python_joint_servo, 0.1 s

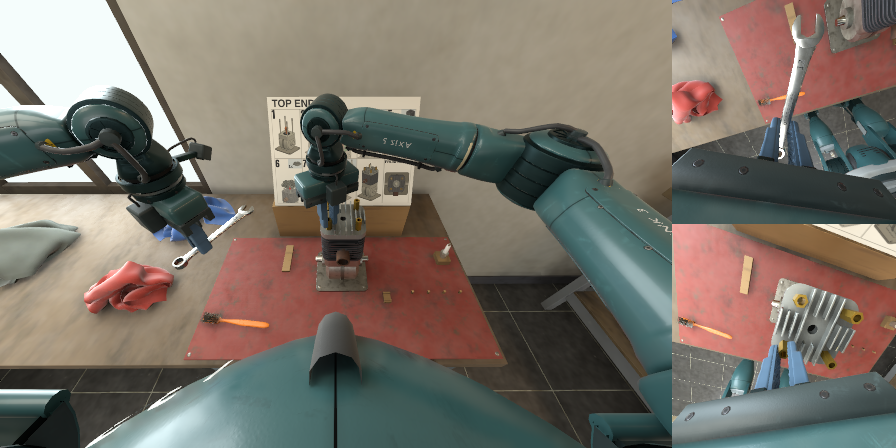R joints 89 11 -85 86 -92 95 -134, 454 15 255, 0 0 -100, 49 -87 0, 12. L joints 105 63 -95 126 -80 92 31, 360 239 290, 1 0 -100, -52 -85 0, 12. Torso joints 454. Base. Head 0 46. Camera 110 0 597, 70 0 -72, 0 -100 0
right.servo_j([1.548, 0.191, -1.478, 1.506, -1.602, 1.657, -2.342])
right.gripper.move(0.012)
left.servo_j([1.830, 1.100, -1.665, 2.197, -1.402, 1.609, 0.548])
left.gripper.move(0.012)
torso.move(0.454)
base.move(0.000, 0.000, 0.000)
head.move(-0.001, 0.801)

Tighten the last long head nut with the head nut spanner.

right.servo_j([1.546, 0.187, -1.476, 1.502, -1.604, 1.660, -2.054])
right.gripper.move(0.000)
left.servo_j([1.831, 1.101, -1.664, 2.197, -1.402, 1.609, 0.548])
left.gripper.move(0.000)
